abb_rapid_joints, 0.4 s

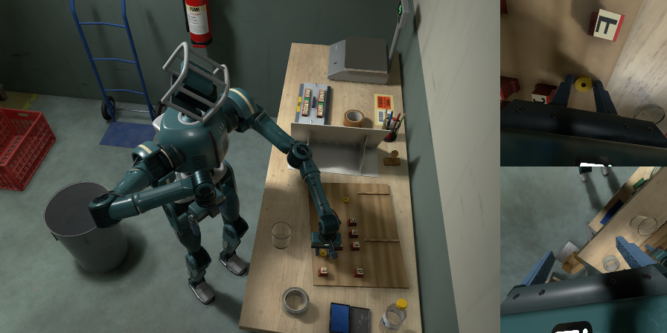R joints 132 53 -104 116 -59 97 -118, 360 -210 346, 0 0 -100, 0 100 0, 110. L joints 75 9 -87 38 80 -79 163, 613 128 23, 0 0 -100, -73 -69 0, 38. Torso joints 500. Base. Camera 1047 -642 1560, -48 44 -76, 69 72 -3
T_ROB_R: MoveAbsJ [131.6,52.6,-103.9,115.8,-59.3,97.1,-118.0], vmax, fine, tool0;
T_ROB_R: g_MoveTo 110.0;
T_ROB_L: MoveAbsJ [74.5,8.8,-86.5,38.2,79.5,-78.7,163.3], vmax, fine, tool0;
T_ROB_L: g_MoveTo 38.3;
Set_torso [500.2];
Set_base [0.0,0.0,0.0];

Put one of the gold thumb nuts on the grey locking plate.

T_ROB_L: g_MoveTo 0.0;
Set_base [0.0,-0.1,0.0];
